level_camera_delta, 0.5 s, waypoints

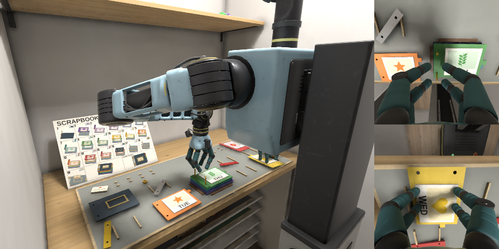R 406 465 939, -10 99 -7, -81 -12 -58, 61, tips 19 -38 131, 19 39 131, -19 39 131, -19 -38 131. L 47 389 721, 0 100 0, 81 0 59, 18, tips 19 17 131, 19 -17 131, -19 -17 131, -19 17 131. Base. Camera 501, 0 29 96, 100 1 0

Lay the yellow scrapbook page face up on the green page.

R485449491501475500485t500519497i500473495m500473495r500528495 L439510452500507500495t500498500i500502500m500502500r500497500 B500500500
